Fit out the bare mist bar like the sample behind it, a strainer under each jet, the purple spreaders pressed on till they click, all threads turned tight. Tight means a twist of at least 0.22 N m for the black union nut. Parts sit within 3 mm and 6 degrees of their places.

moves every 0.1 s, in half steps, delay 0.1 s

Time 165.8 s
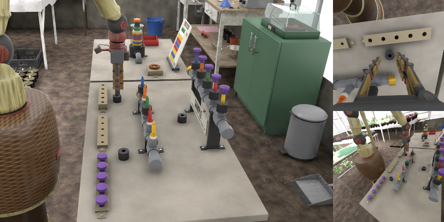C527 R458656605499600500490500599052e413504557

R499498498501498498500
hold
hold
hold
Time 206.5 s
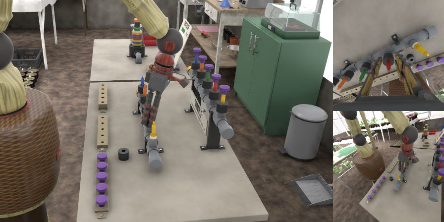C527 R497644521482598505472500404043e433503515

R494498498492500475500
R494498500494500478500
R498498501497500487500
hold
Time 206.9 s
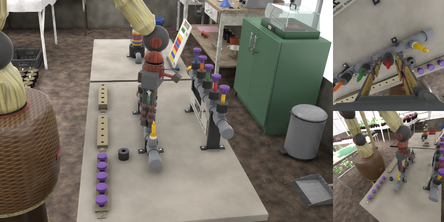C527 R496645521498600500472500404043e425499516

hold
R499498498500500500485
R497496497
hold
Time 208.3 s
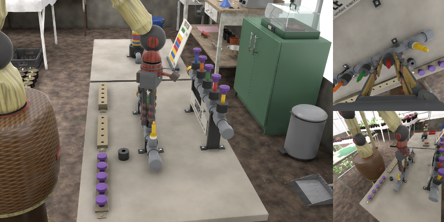C527 R496645521500600500472500404035e424499516

hold
R499498498498546499500
R497498497498592499500
R499498498498610499500
R499498498498610499500
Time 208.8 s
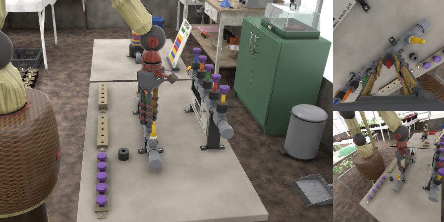C527 R496645521500600500443500418035e424499516

R499498498498610501500
R499498498498610501500
R499498498498610501500
R499498498498610501500
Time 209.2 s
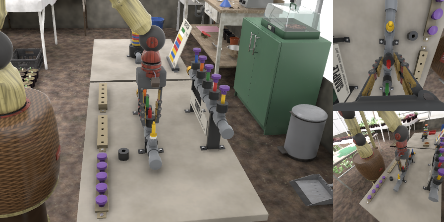C527 R496645521500600500401500486035e424499516

R499498498499610502500
R499498498499610502500
R499498498499612502500
R501498498499612502500
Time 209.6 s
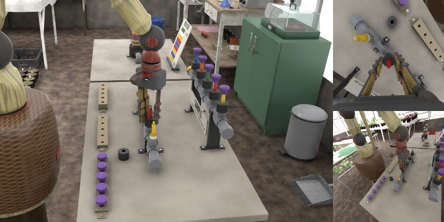C527 R496645521500600500422500563035e424499516

R501498498499610502500
R501498498499610502500
R501498498499610502500
R501498498500610500500
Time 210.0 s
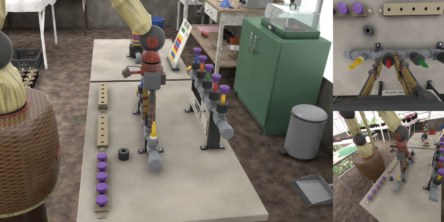C527 R496645521500600500493500600035e424499516

R501498498500612500500
R501498496500612500500
R499498496498610499500
R499498496498610499500
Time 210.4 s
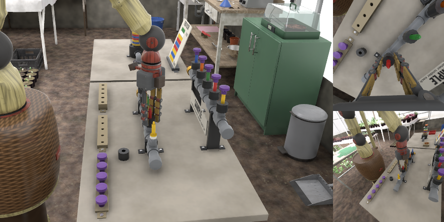C527 R496645521500600501569499573035e424499516

R499498496498610501500
R499498496498610501500
R499498496498610501500
R499498496499612502500
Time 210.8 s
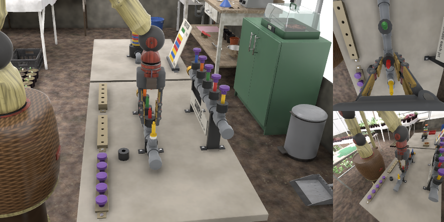C527 R496645521501600501600499500035e424499516

R499498496499612502500
R499498496499610502511
R499498496499610502500
R499498496499602502500
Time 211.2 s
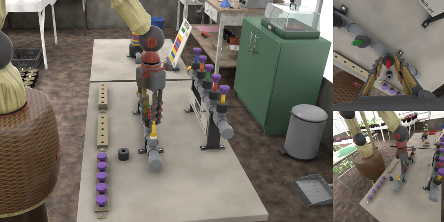C527 R496645521501600500568499426035e424499516

R499498498499566502500
hold
hold
hold
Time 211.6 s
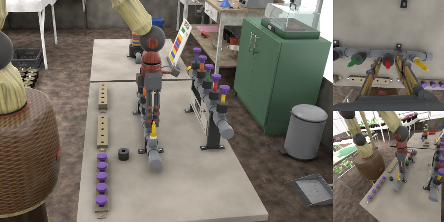C527 R496646521500600500524500403046e424499516

hold
hold
hold
R499498498500454500500
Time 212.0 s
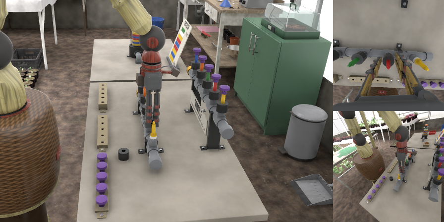C527 R496645521500600500525500403046e424499516

R499498498500408500500
R499496498502390501500
R497496497502388501500
R497496497502388499500
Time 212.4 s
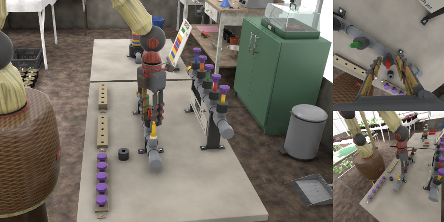C527 R496645521500600500578500437046e425499516

R499498498501388498500
R499498498500388500500
R498498499500386500500
R498496499502388501500
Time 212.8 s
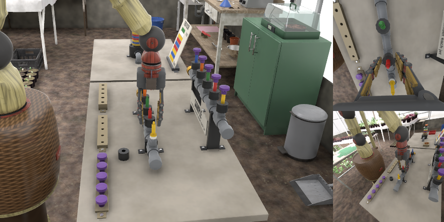C527 R496646521500600500599500515046e424499516

R497496497502388501500
R497496497502388501500
R499498498500388500500
R499498498501388498500
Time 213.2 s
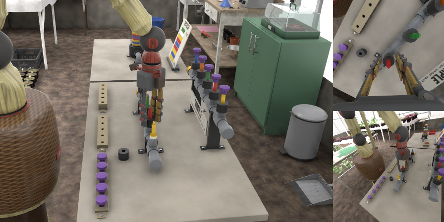C527 R496645521500600500555500584046e424499516

R498496499502388501500
R499496498502388501500
R499498498501388498500
R499498498501388498500
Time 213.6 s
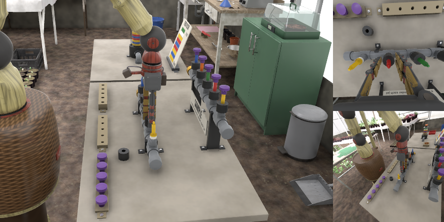C527 R496646521499600500475499597046e425499516

R498496499500388500500
R498496499500388500500
R499496498502388501500
R499496498502388501500
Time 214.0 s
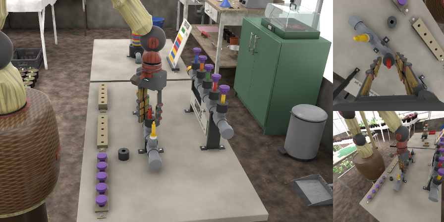C527 R496646521500600500411500547046e425499517

R499498498502388501500
R496498499501388498500
R496496499501388498500
R499496498502388501500
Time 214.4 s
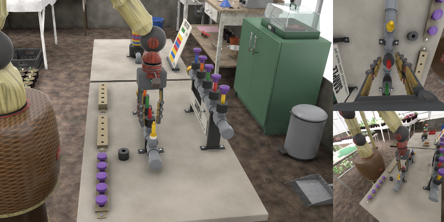C527 R496646521500600500406500466046e425499516

R499498498502388501482
R499498498502396499500
R498496499501412498500
R499496498500446500500
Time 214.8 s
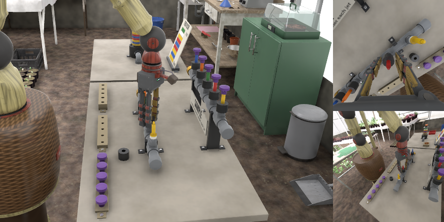C527 R496646521500600500458500409045e425499516

R497496497500480500500
R497498497
hold
hold
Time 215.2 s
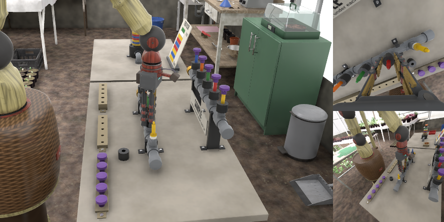C527 R496645521500600500473500404035e424499516

R497498497500500500490
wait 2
R497498497500546500500
R497498497500592500500
R497498497499610502500
R499498498499610502500
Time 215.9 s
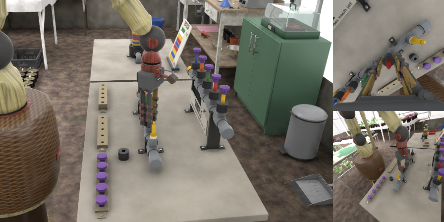C527 R496646521500600500444500417035e424499516

R499498498498612501500
R499498498498612501500
R499498498499610502500
R499498498499610502500
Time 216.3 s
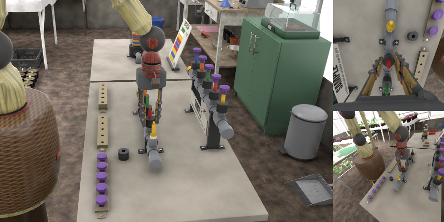C527 R496646521500600500401500485035e424499516

R499498498499612502500
R499498498499612502500
R499498498500610500500
R499498498500606500500
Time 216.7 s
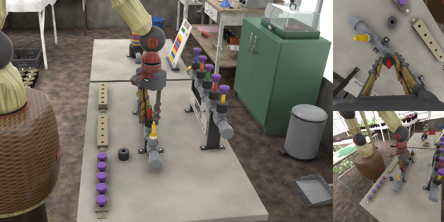C527 R496646521500600500422500563035e425499516

R501498498500580500500
R501496498500552500500
R501496498500540500500
R501496498500538500500
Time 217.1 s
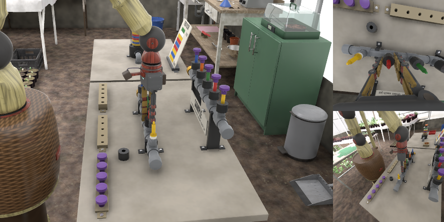C527 R496646521500600500471500596035e425499516

R501496498500536500500
R501496498500540500500
R501496498500566500500
R501496498498594499500
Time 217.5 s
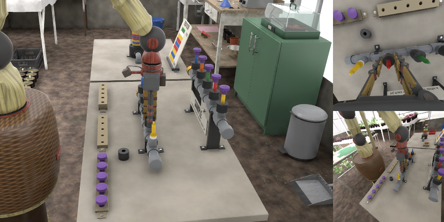C527 R496646521499600500500500600035e425499516

R501496498498608499500
R501496498498610499500
R501496496498610499500
R501496496498612499500
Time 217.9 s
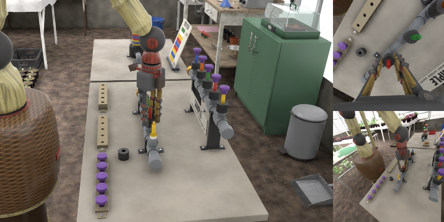C527 R496646521500600501568499573035e425499516

R499496496498612501500
R499496496498610501500
R499496496498610501500
R499496496498610501500
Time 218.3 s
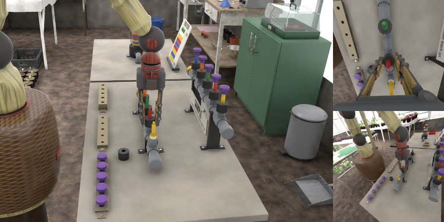C527 R496646521501600501600499500035e424499516

R499496496498610501500
R499496496499610502511
R499496496499612502500
R499496496498604501500
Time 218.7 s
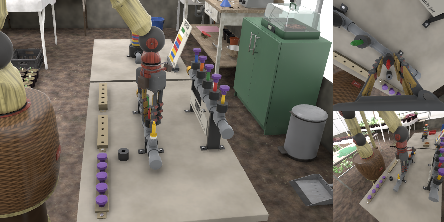C527 R496646521501600500568500427035e425499516

R499496496499566502500
R499496498500524500500
hold
hold
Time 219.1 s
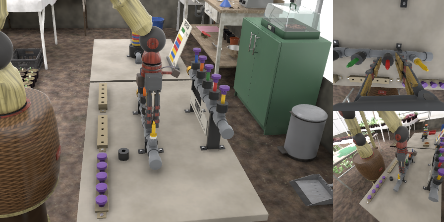C527 R496646521500600500524500403046e425499516

hold
hold
hold
R499498498500454500500
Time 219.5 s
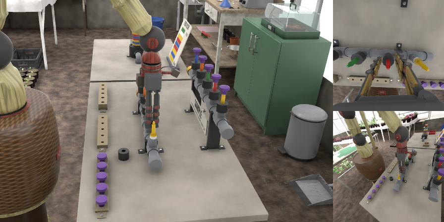C527 R496646521500600500525500403046e425499516

R498498499500408500500
R498496499502388501500
R499496498502388501500
R499496498502388499500
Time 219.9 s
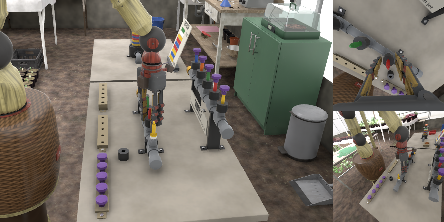C527 R496646521500600500578500437046e425499517

R499498498502388499500
R497498497500388500500
R499498498500388500500
R498496499502388501500
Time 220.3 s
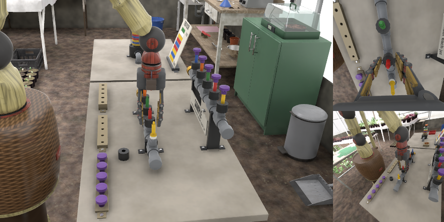C527 R496646521500600500599500516046e425499516

R498496499502388501500
R499496498501388498500
R499498498501388498500
R497496497500388500500
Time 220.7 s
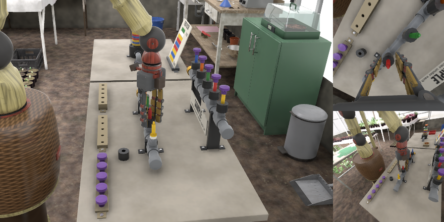C527 R496646521500600500555500584046e425499516

R497496497502388501500
R499496498502388501500
R499498498500388500500
R498498499500386500500
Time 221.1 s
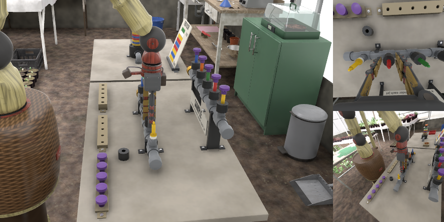C527 R496646521500600500475500597046e425499516

R498498499502386501500
R499496498502388499500
R499496498501388498500
R497496497500388500500
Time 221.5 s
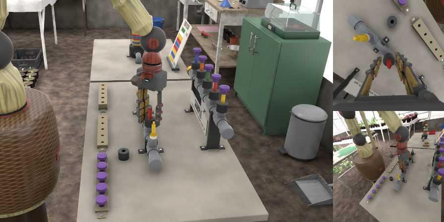C527 R496646521500600500411500546046e425499516

R498498499500388500500
R498498499502388501500
R498498499502388501500
R499496498502388499500
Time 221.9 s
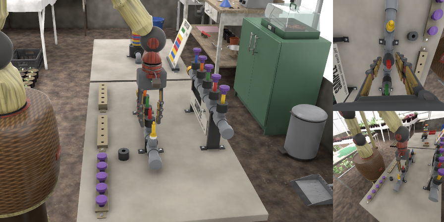C527 R496646521499600500406499465046e425499517

R499496498502390499482
R497496497500398500500
R499498498500412500500
R498498499500446500500
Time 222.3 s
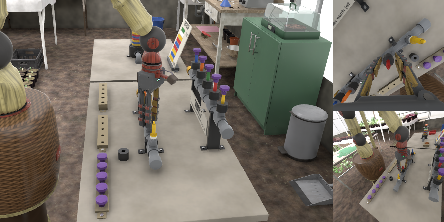C527 R496646521500600499458499409045e425499517

R499496498501480498500
R497496497
hold
hold
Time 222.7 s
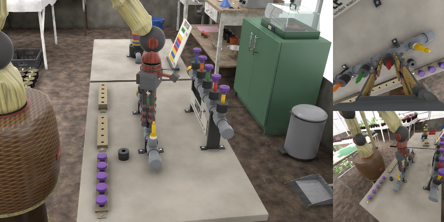C527 R496646521501600499473500404035e425499517

R497496497502500501490
hold
hold
R497496497500548500500
R497496497499592502500
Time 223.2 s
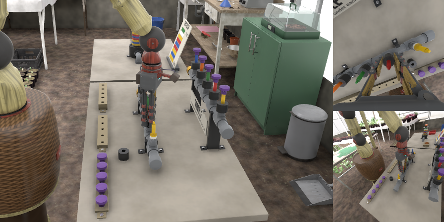C527 R496646521500600500474500404035e425499517

R497496497499610502500
R497496497500606500500
R497496497500582500500
R496496499499554502500
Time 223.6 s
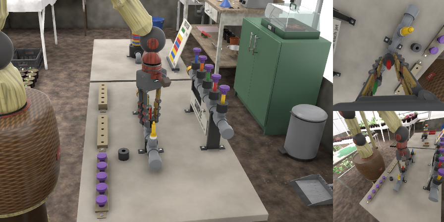C527 R496646521500600500416500446035e425499516

R496496499499540502500
R496496499499536502500
R498496499499536502500
R498496499499540502500
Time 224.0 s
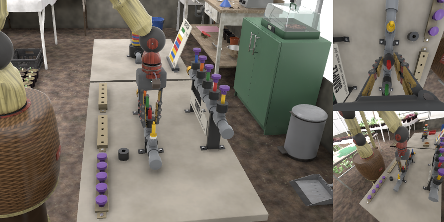C527 R496646521500600500403500478035e425499516

R498496499499566502500
R498496499499594502500
R498496499499608502500
R498496499499610502500
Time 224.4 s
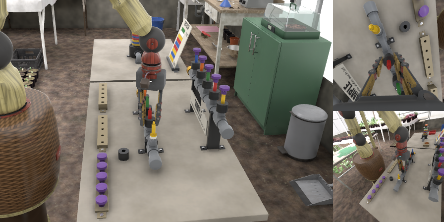C527 R496646521500600500403500526035e425499516

R498496499499610502500
R500496500499612502500
R500496500500612500500
R501496498500610500500
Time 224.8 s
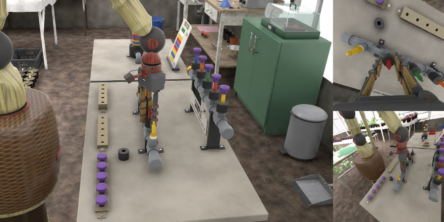C527 R496646521500600500453500588035e425499516

R501496498500610500500
R501496498498612499500
R501496498498612499500
R501496498498610499500
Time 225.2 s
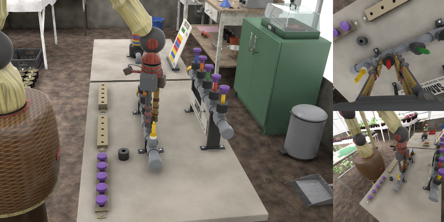C527 R496646521500600501533499594035e425499516

R501496496498610499500
R501496496498612501500
R501496496498612501500
R501496496498610501500
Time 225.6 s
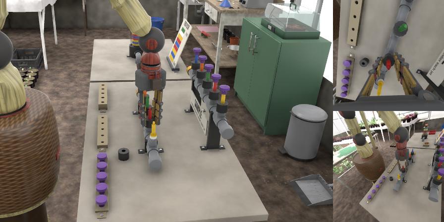C527 R496646521500600501592499540035e425499516

R501496496498610501500
R499496496498610501500
R499496496498610501500
R499496496498612501511
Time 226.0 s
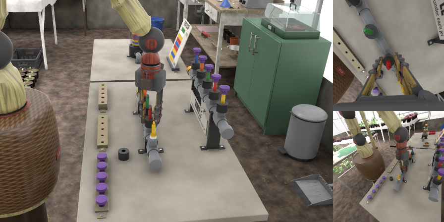C527 R496646521501600501592499460035e425499516

R499496496499612502500
R497496495499604502500
R497496495499564502500
R497496495499524502500
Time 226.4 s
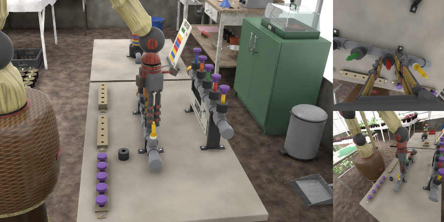C527 R496646521501600500535500406035e425499516

hold
hold
hold
hold
